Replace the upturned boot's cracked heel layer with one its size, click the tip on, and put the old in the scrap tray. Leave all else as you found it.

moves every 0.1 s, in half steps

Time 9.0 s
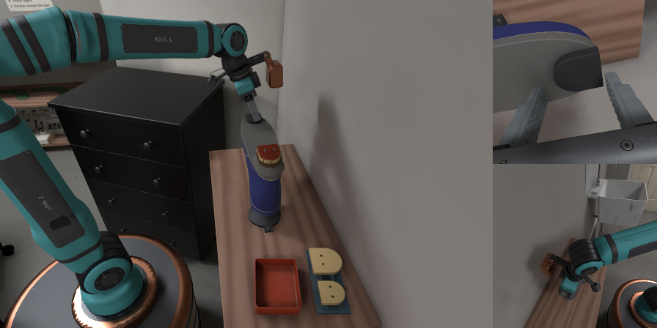C537 R508608454533594504486500599062

R505446397
R510458378
R515468366
R515478362
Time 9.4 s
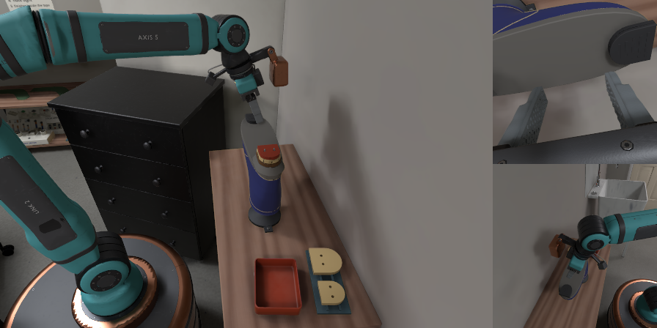C537 R509600436533594505486500599062

R517486363
R517494363
R519500365
R520508380
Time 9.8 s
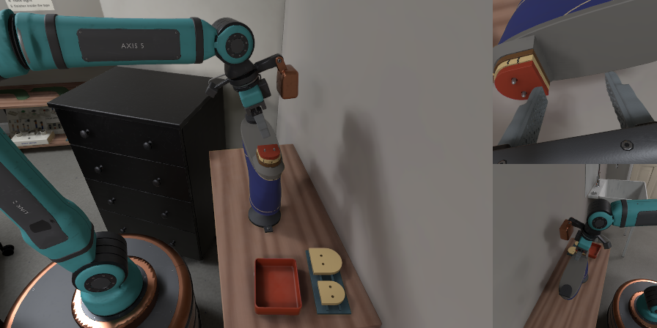C537 R512599413533594505486499599062

R520518404
R520528437
R516534466
R510530488
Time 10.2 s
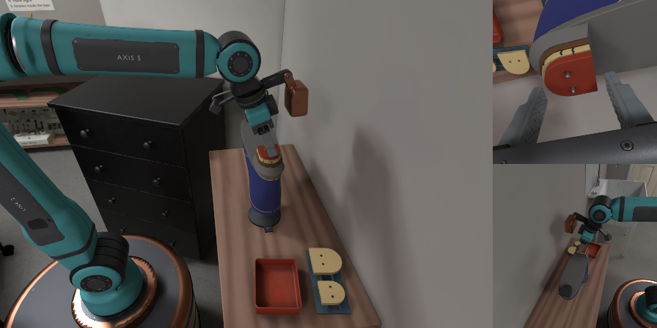C537 R515603400533594505486500599062

hold
hold
R500500500
hold
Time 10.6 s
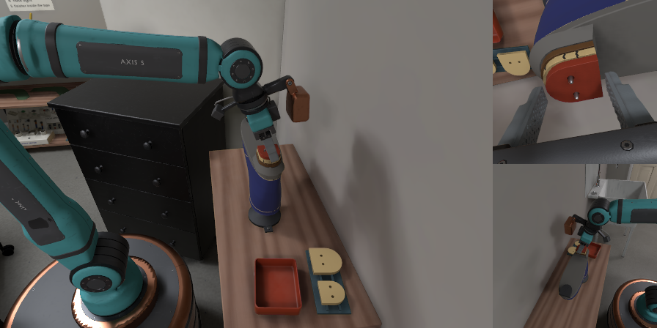C537 R516605400533594504486500599062

hold
R498498500
R498498500500500500460
R496498499500500500460
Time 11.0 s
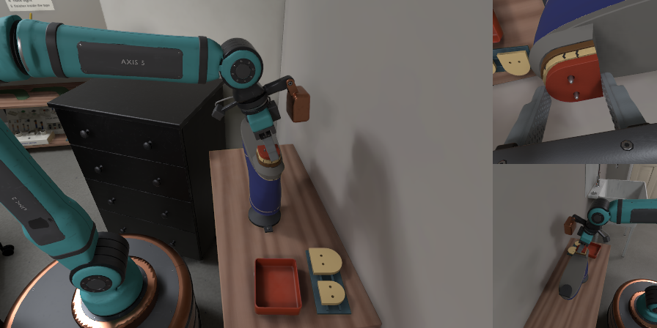C537 R516605400533594504486500599053

R496498499500500500460
R496498499500500500490
R498498500500500500490
R498498500500500500490
R498496500
R498484500
R498472502
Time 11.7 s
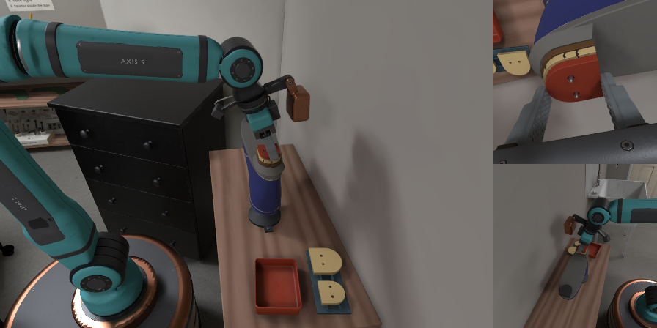C537 R516604400533594504486500599052

R496462509
R494462523
R490474555
R486492585
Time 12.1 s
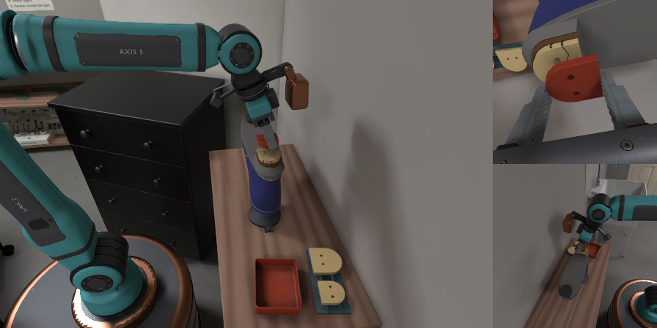C537 R515599405533594504487500599052

R481510612
R479522626
R478532632
R479538626
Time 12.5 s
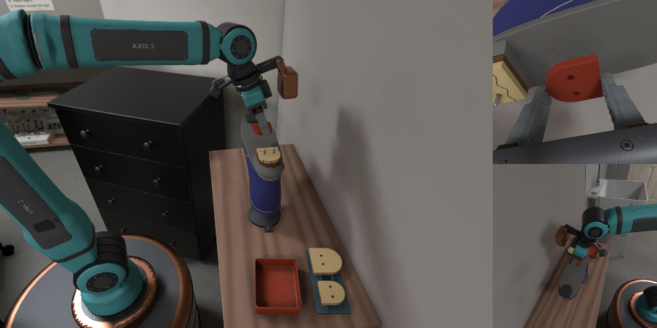C537 R512603426533594504487501599052

R483546605
R485548579
R492546545
R494536519
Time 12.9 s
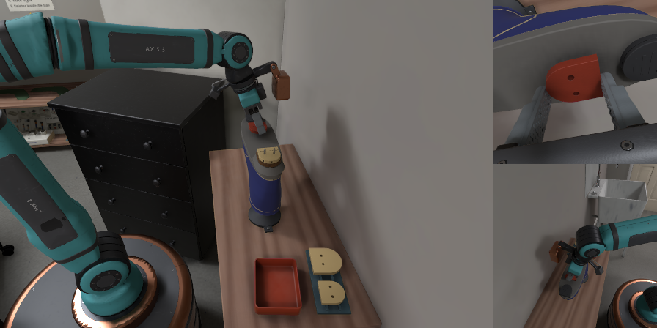C537 R511611438533594504486501599052

R497522506
hold
hold
hold
R498500498500500500512
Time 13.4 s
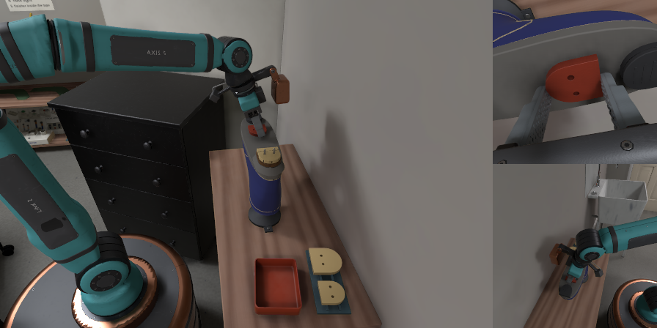C537 R510613439533594504486500599052

hold
hold
hold
R498494500
R496482499
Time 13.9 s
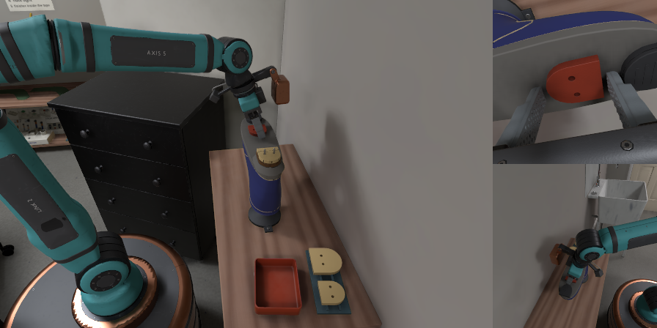C537 R510613439533594504486500599064

R493468493
R494452468
R495444438
R501442407
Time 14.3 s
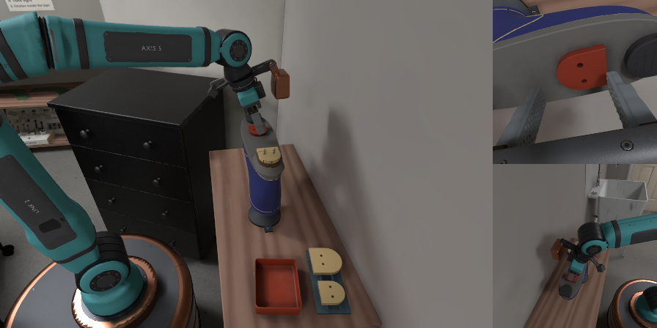C537 R510607435533594504486500599064

R503448387
R507456375
R508464371
R512480380
